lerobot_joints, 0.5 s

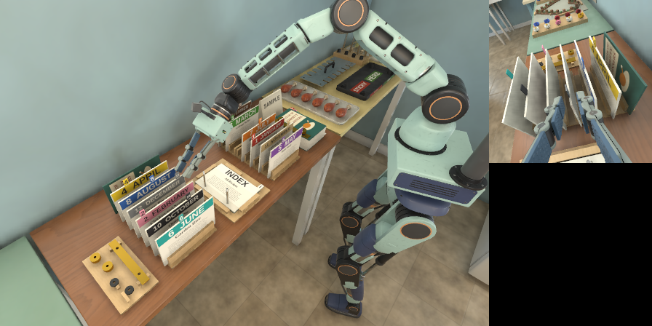R joints 2 55 26 81 53 28 77, 678 348 146, 29 73 -62, 93 -37 -1, 24. Torso joints 430. Base. Camera 317 851 744, 24 -68 -69, -94 -35 2
{"j1.pos": 2.1, "j2.pos": 55.1, "j3.pos": 26.1, "j4.pos": 80.7, "j5.pos": 52.7, "j6.pos": 28.4, "j7.pos": 76.6, "grip.pos": 17, "t1.pos": 430.3, "forward.pos": 0.0, "left.pos": 0.0, "turn_left.pos": 0.0}

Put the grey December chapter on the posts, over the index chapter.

{"j1.pos": 1.2, "j2.pos": 58.2, "j3.pos": 26.9, "j4.pos": 78.8, "j5.pos": 53.2, "j6.pos": 26.4, "j7.pos": 74.7, "grip.pos": 17, "t1.pos": 430.3, "forward.pos": -0.1, "left.pos": 0.0, "turn_left.pos": 0.0}
